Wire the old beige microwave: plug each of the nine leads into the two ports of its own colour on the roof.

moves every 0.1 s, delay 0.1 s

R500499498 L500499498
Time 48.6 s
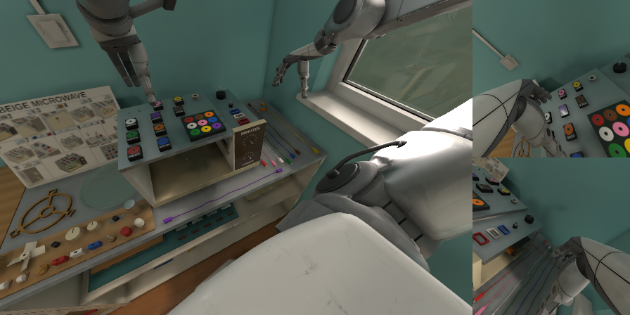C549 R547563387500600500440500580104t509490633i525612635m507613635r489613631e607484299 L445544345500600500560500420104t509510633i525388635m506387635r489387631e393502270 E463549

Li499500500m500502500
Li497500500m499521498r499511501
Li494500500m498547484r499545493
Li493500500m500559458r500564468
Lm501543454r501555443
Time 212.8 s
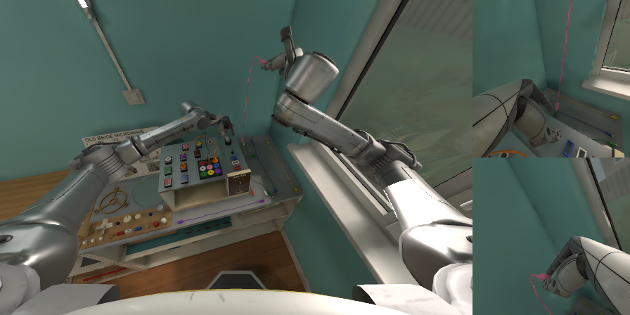C549 R526540387442539571572484567002t516536634i517560636m507549568r489547561e602579318 L496631401544588479456501410022t514476634i516423636m507453580r489457571e408587319 E500549

Rt500509498 L521507508500504500500
Rt500509498 L518506507500504500500
Rt500508498 L512504504
Rt500508498 L506501502501501500500
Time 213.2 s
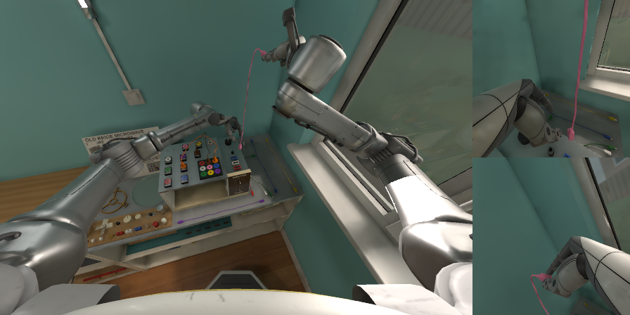C549 R525538386442539571572484567002t516536634i517560635m507549569r489547561e602578319 L503634404542587476450500413022t514476634i516423636m507453580r489457571e417586323 E500549

Rt500508498
Rt500508498 L499499498500500500500
Rt500509498 L499499498
Rt500509498
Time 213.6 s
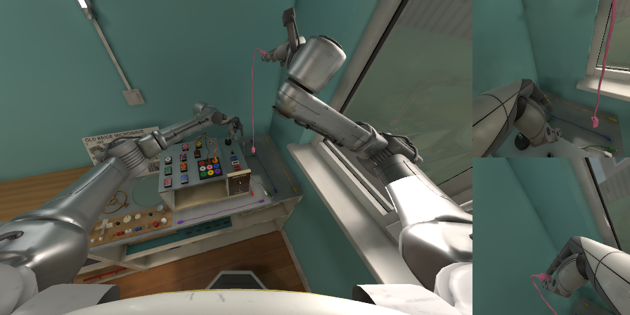C549 R525538386442539571572484567002t516536634i517560635m507549569r489547561e602578319 L504634405542587476450500413022t514476634i516423636m507453580r489457571e418586323 E500549

Rt500509498
Rt500508497
Rt500508497 L499499498
Rt500508497
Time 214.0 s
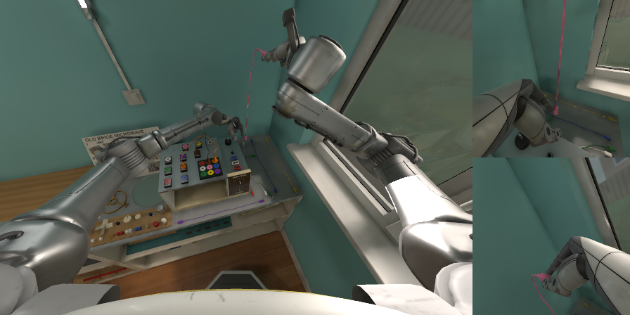C549 R525538386442539571572484567002t516537634i517560636m507549569r489547561e602578319 L504635405542587476450500413022t514476634i516423636m507453580r489457571e418586323 E500549

Rt500508498
Rt500508498
Rt499508498
Rt499509498
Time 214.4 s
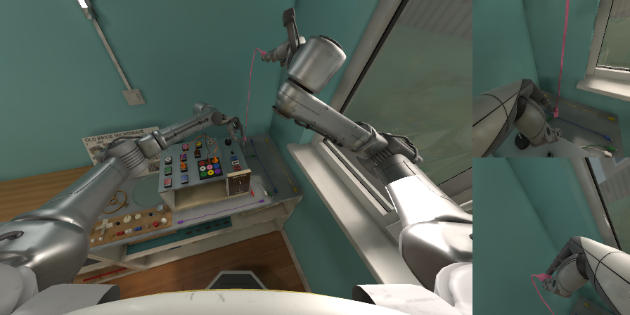C549 R525538386442539571572484567002t516536634i517560635m507549569r489547561e602578319 L504635405542587476450500413022t514476634i516423636m507453580r489457571e418586323 E500549

Rt499509498
Rt499509498
Rt499509498
Rt499509497
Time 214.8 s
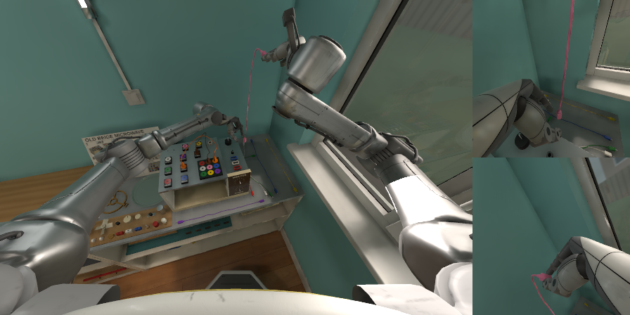C549 R525538386442539571572484567002t516536635i517560635m507549569r489547561e602578319 L504635405542587476450500413022t514476634i516423636m507453580r489457571e418586323 E500549

Rt499509497
Rt499509497
Rt499508498
Rt499508498
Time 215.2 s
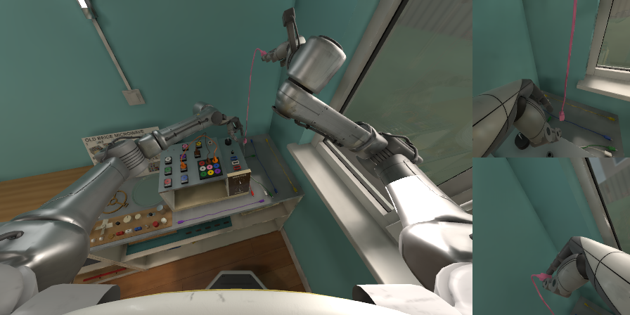C549 R525538386442539571572484567002t516537634i517560635m507549569r489547561e602578319 L504635405542587476450500413022t514476634i516423636m507453580r489457571e418586323 E500549

Rt499508498
Rt499509497
Rt499509497
Rt499509497
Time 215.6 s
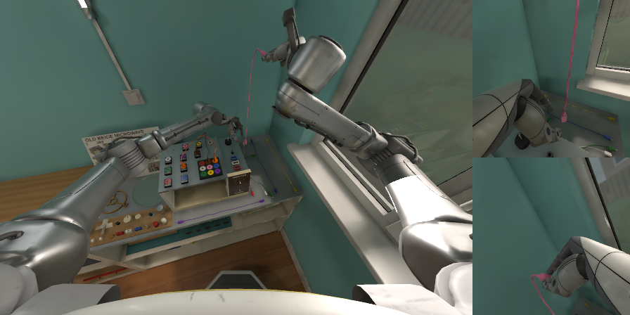C549 R525538386442539571572484567002t516537634i517560635m507549569r489547561e602578319 L504635405542587476450500413022t514476634i516423636m507453580r489457571e418586323 E500549

Rt499508498
Rt499508498
Rt499508498
Rt499509498
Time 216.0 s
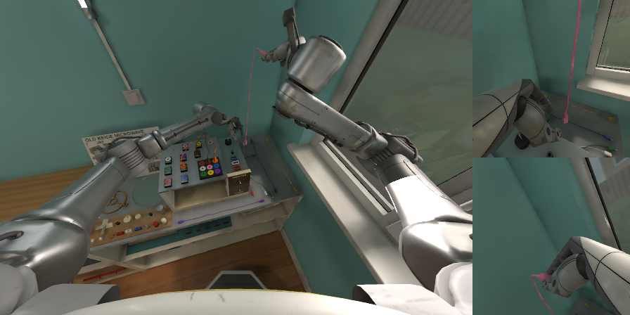C549 R525538386442539571572484567002t516536634i517560635m507549569r489547561e602578319 L504635405542587476450500413022t514476634i516423636m507453580r489457571e418586323 E500549

Rt499509498
Rt499509497
Rt499509497
Rt499509497
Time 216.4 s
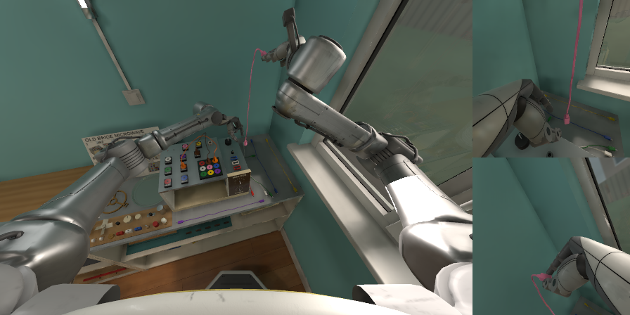C549 R525538386442539571572484567002t516537634i517560635m507549569r489547561e602578319 L504635405542587476450500413022t514476634i516423636m507453580r489457571e418586323 E500549

Rt499509498
Rt499508498
Rt499509498
Rt499509497
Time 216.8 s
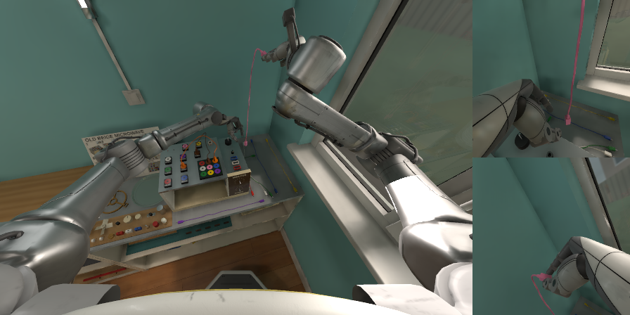C549 R525538386442539571572484567002t516536634i517560635m507549569r489547561e602578319 L504635405542587476450500413022t514476634i516423636m507453580r489457571e418586323 E500549

Rt499509497
Rt499509497
Rt499509498
Rt499509498
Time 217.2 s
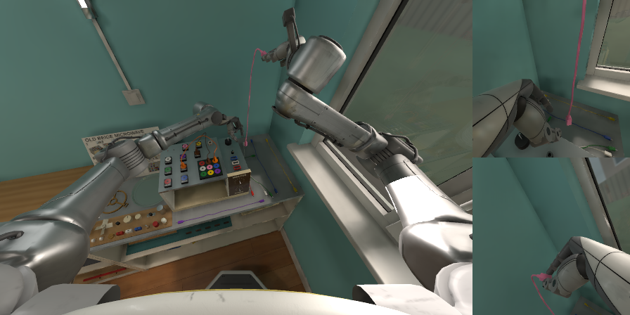C549 R525538386442539571572484567002t516537634i517560635m507549569r489547561e602578319 L504635405542587476450500413022t514476634i516423636m507453580r489457571e418586323 E500549

Rt499509498
Rt499509497
Rt499509497
Rt499509497
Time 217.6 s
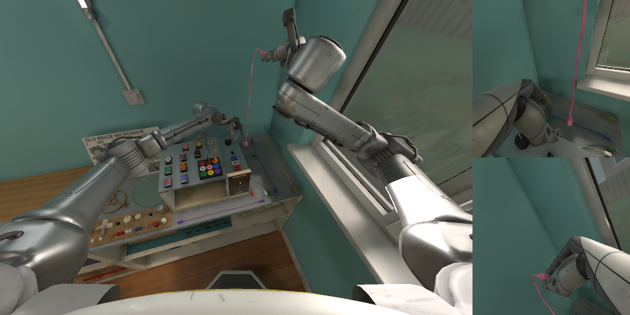C549 R525538386442539571572484567002t516537634i517560635m507549569r489547561e602578319 L504635405542587476450500413022t514476634i516423636m507453580r489457571e418586323 E500549

Rt498509497
Rt498509498
Rt498509498
Rt498509498 L501500498500501500500t500499500i500503500
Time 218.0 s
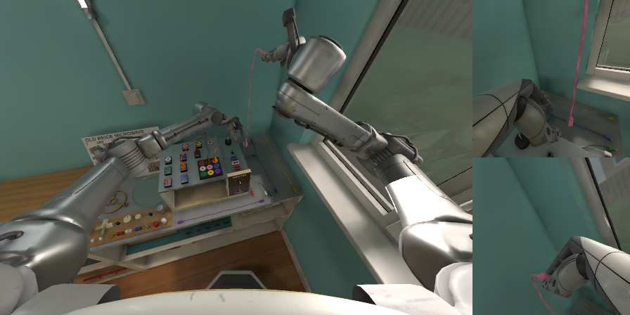C549 R525538386442539571572484567002t516536634i517560635m507549569r489547561e602578319 L504635405542587476450500413022t514476634i516423636m507453580r489457571e418586323 E500549

Rt498509497 L506504495500504500500t500498500
Rt498509497 L512508492500507500500t500490498i501511497m500500498r500499498
Rt498509497 L518511489500509500500t500499500i500501500m500500501r500499500
Rt498509497 L519511489500509500500t500498500i500503500m500500501
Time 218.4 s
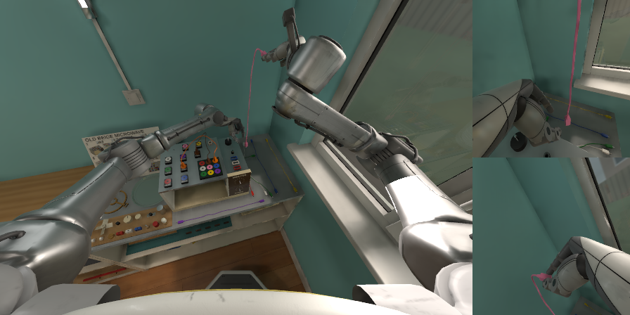C549 R525538386442539571572484567002t516537634i517560635m507549569r489547561e602578319 L508637403540587473444500417013t515471633i517430634m507453579r489456570e422587324 E500549

Rt498509497 L515507490t500490498i501510498m500500499r500500499
Rt498509497 L508501492501502500500t500501501i500498501m499500500r500501501
R499498498t498509498 L503499495i499495501
Rt498509498 Lm500500501r500500501
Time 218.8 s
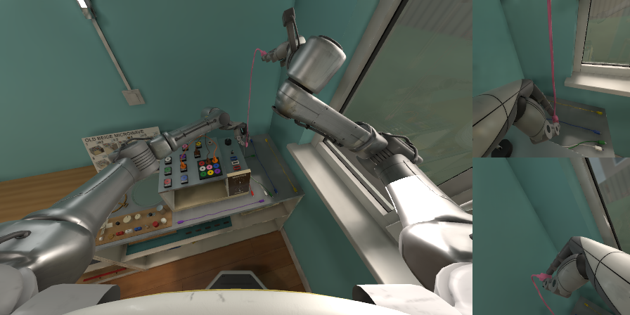C549 R525538386442539571572484567002t516537634i517560635m507549569r489547561e601578319 L513640400538588470438500421009t516468633i517432635m507453579r489457571e425588324 E500549

Rt498509498
Rt498509497i501493498
Rt498509497
Rt498509497 Lt501496500i500504500
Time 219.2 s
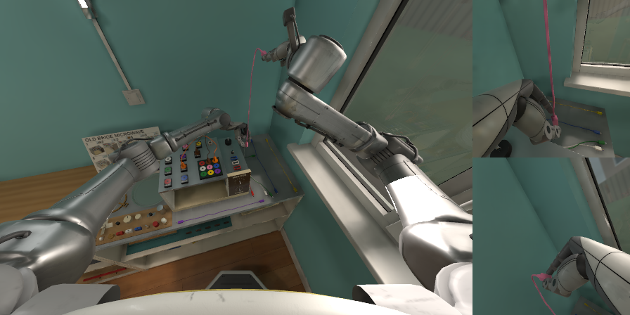C549 R525537386442539571572484567002t516537634i517561636m507549569r489547561e602578319 L513640400538587470438500421017t515472634i516426636m507453580r489456571e425588324 E500549

Rt498508497i502491497 L501498497499500500500t501493500i500506500
R499499498t498508497 L501498496i500506500
Rt498508498 L501498497499500500500t501495500i501507500
Rt498508498 L500499498t501495500i501507500
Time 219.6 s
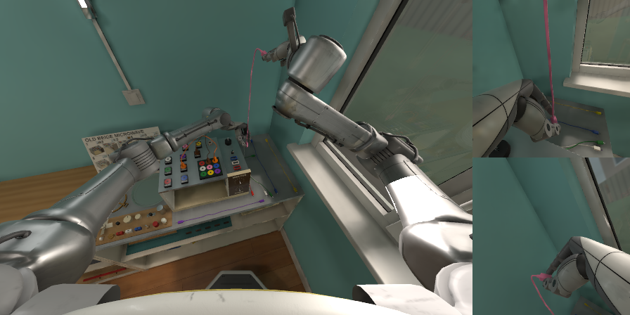C549 R525538386442539571572484567002t516537634i518561636m507549569r489547561e602578319 L514640399538587469438499421008t516466634i516432636m507453580r489456571e425588324 E500549

Rt498508498 Li501507500
Rt498508497i501492497 Lt501495500
Rt498508497 Lt500497499i500504499
Rt498508498 Lt501486495i502515494m500500498r500500498
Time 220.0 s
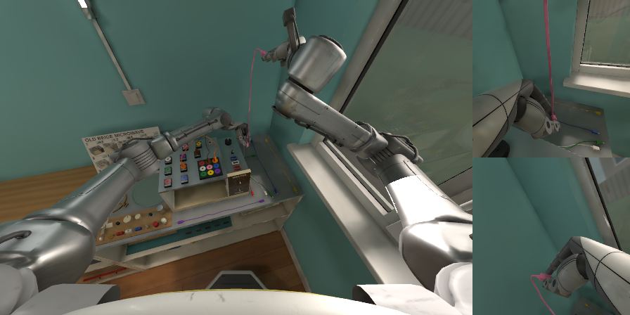C549 R525538386442539571572484567002t516537634i518560636m507549569r489547561e602578319 L514640399538587469438499421001t516463635i517437636m507453580r489456571e426588324 E500549

Rt498509498 Lt503476490i505525489m500500496r500500497
Rt498509498 Lt503475490i505524489r500500497
Rt498509497 Lt503472488i505527487m500500497r500500497
Rt498509497 Lt503471487i506528485m500500497r500500497
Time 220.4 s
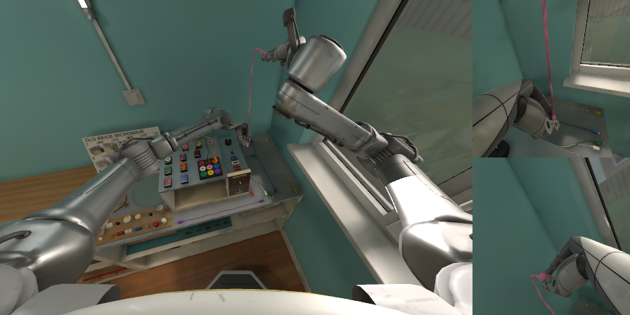C549 R525538386442539571572484567002t516537634i518560635m507549569r489547561e602578319 L514640399538587469438499421000t517461634i517439635m507453576r489456568e426588324 E500549

Rt498509497 Lt503472487m500500497r500500497
Rt498508498 Lt503472488i505528486m500500497r500500497
Rt498508498 Lt503472488m500500497r500499497
Rt498508498 Lt503472488m500500497r500499497
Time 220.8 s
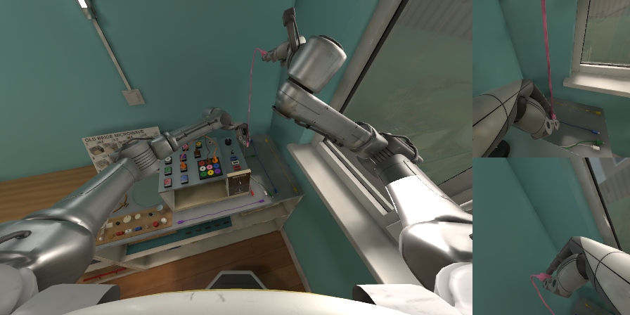C549 R525538386442539571572484567002t516537634i518560635m507549569r489547561e602578319 L514640399538587469438499421000t517461634i518439635m507453573r489456564e426588324 E500549

Rt499509497i501493498 Lt503472487m500500497r500499497
Rt499509497 Lt503472487m500500497r500499498
R499501497t499509498 L498498498t503472487m500499498
R498506493500501501500t498507498i500491497 L495496496t503472488m500499498r500498499
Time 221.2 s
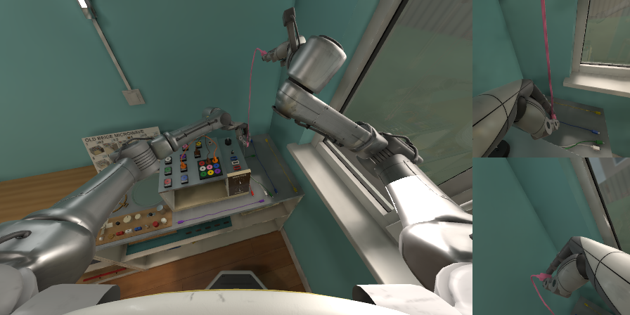C549 R525538386442539571572484567001t516538634i518561636m507549569r489547561e602579319 L514640399538587469438499421000t517461633i518439635m507453569r489455561e426588324 E500549

R497515488501502502500t498507498 L490492492500499500500t503472488i505529485
R495526481501503503500t498508497i501491497e498523491 L482487488500498500500t503472488
R493536475500503503500t498508497e497530487 L476484485500498500500t503472488
R492541471500504504500t499510497i502491497e495535485 L473482484500498500500t503472488
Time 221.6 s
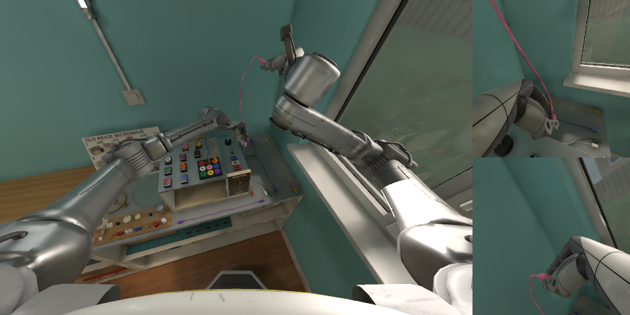C549 R524546380443537574575486565002t516537634i517561636m507549569r489547561e601588315 L508637396539587470440499420000t517461634i517439635m507452568r489453560e415588321 E500549

R492543470500505504500t499511497i502489497r500500499e493537483 L472481484500498500500t503472488
R493544470500504504500t499513496i502487495m500500499e493538479 L472482483500498499500t503472488
R493544470500504504500t499514495i502485494e486547472 L472483484500498499500t503472488
R493544470501504504500t499516495i502484494e475560461 L472488483500497500500t503472488
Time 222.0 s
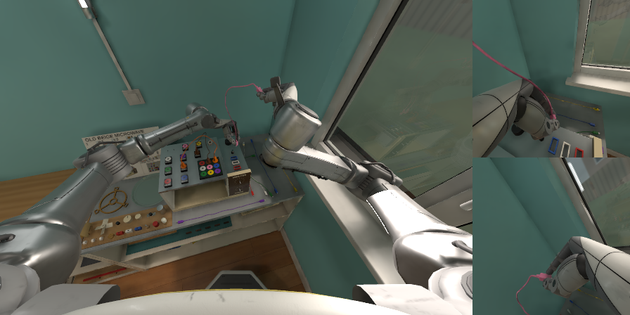C549 R522564369445533577579491560001t516537634i518560636m507549568r489547561e597605306 L497629390540587472443500418000t517461634i517439635m507452568r489453560e401587316 E500549

R492544470501505504500t500518494i503483493e468565451 L473491484t503472488
R492545470500505505500t499518494e475555448 L472497484499498500500t503472488
R493544471500505505500t499517494e485542449 L472500484499498500500t503472488
R494544472500504504500t499516495i502484494e487537446 L473503483500498500500t503472488
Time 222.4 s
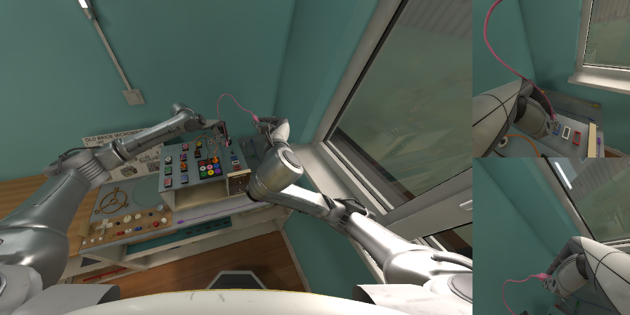C549 R519583357449529581584496555001t516537634i518560636m507549568r489547560e587628286 L485627384541587474446500416000t517461634i517439635m507452568r489453560e389586309 E500549

R492545474499504503500t499511496i501490496e489530451 L474503484500498500500t503472488
R489545481497503501500t499510497i501491497e492519464 L475503485500498500500t503472488
R485545489494502498500t498508498i501493498e493512477 L477503486500498500500t503472488
R482545496492501496500t498508498e490507488 L484503490t503472488
